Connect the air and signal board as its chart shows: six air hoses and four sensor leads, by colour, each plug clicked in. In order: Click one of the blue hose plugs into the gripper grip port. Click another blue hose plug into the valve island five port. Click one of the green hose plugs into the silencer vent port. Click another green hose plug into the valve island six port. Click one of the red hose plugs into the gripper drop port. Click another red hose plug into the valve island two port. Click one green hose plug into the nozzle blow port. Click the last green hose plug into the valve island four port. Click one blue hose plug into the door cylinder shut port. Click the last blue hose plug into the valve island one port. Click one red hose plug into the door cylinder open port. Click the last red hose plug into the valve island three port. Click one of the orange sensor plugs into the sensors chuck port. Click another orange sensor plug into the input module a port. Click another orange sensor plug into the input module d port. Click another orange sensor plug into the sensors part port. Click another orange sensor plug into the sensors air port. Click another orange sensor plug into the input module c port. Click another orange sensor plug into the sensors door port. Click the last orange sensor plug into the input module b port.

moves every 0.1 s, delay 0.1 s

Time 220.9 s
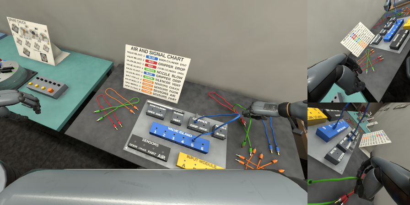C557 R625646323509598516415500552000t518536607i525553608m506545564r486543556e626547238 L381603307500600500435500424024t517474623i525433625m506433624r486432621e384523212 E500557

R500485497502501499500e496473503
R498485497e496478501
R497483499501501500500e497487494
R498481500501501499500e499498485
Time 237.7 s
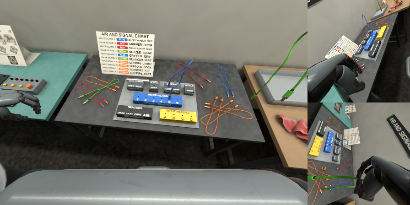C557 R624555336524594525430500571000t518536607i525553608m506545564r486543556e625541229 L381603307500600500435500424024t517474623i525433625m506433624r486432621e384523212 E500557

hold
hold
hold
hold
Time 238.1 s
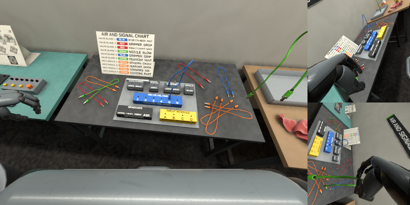C557 R624555336524594525430500571000t518536607i525553608m506545564r486543556e625541229 L381603307500600500435500424024t517474623i525433625m506433624r486432621e384523212 E500557

hold
hold
hold
hold
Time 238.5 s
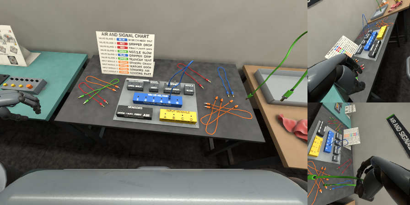C557 R624555336524594525430500571000t518536607i525553608m506545564r486543556e625541229 L381603307500600500435500424024t517474623i525433625m506433624r486432621e384523212 E500557

hold
hold
hold
hold
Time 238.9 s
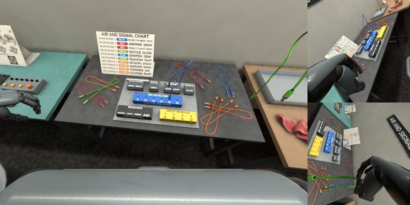C557 R624555336524594525430500571000t518536607i525553608m506545564r486543556e625541229 L381603307500600500435500424024t517474623i525433625m506433624r486432621e384523212 E500557

hold
hold
hold
hold
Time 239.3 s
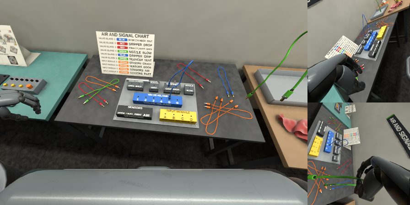C557 R624555336524594525430500571000t518536607i525553608m506545564r486543556e625541229 L381603307500600500435500424024t517474623i525433625m506433624r486432621e384523212 E500557

hold
hold
hold
hold
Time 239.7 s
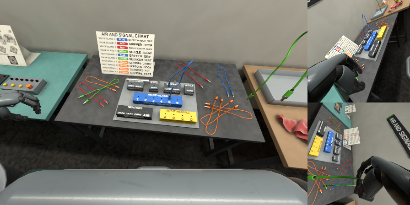C557 R624555336524594525430500571000t518536607i525553608m506545564r486543556e625541229 L381603307500600500435500424024t517474623i525433625m506433624r486432621e384523212 E500557

hold
hold
hold
hold
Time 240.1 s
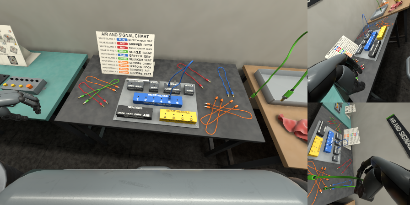C557 R624555336524594525430500571000t518536607i525553608m506545564r486543556e625541229 L381603307500600500435500424024t517474623i525433625m506433624r486432621e384523212 E500557

hold
hold
hold
hold
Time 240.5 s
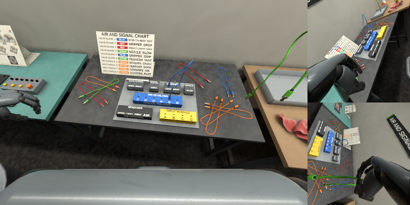C557 R624555336524594525430500571000t518536607i525553608m506545564r486543556e625541229 L381603307500600500435500424024t517474623i525433625m506433624r486432621e384523212 E500557

hold
hold
hold
hold
